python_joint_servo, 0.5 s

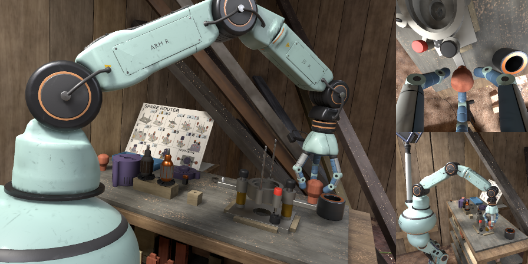R joints 58 49 69 8 58 7, 315 -538 153, 0 0 -100, 36 -93 0, 52, tips 0 -34 146, 30 17 146, -29 17 146. Torso joints 277. Base. Camera -543 -317 422, 97 13 -18, 15 -98 9
arm.servo_j([1.016, 0.860, 1.200, 0.132, 1.012, 0.122])
arm.gripper.move(0.052)
arm.move_thumb(0.000, -0.034, 0.146)
arm.move_index(0.030, 0.017, 0.146)
arm.move_middle(-0.029, 0.017, 0.146)
torso.move(0.277)
base.move(0.000, 0.000, 0.000)

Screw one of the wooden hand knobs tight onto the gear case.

arm.servo_j([1.016, 0.860, 1.201, 0.130, 1.010, -0.912])
arm.move_middle(-0.029, 0.018, 0.146)
